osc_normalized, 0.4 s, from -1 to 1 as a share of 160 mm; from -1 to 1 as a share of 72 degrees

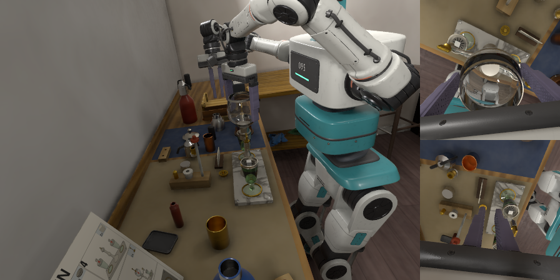R 401 -233 1107, 3 27 -96, -99 12 0, 20. L 344 -28 1096, 0 0 -100, 43 -90 0, 121. Base. Camera 477 752 1430, 0 -88 -47, -98 9 -16

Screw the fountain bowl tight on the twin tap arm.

[0.000, 0.000, 0.000, 0.000, 0.000, 0.000, 0.69, 0.001, -0.002, 0.000, 0.000, 0.000, 0.000, -0.57, 0.000, 0.000, 0.000]
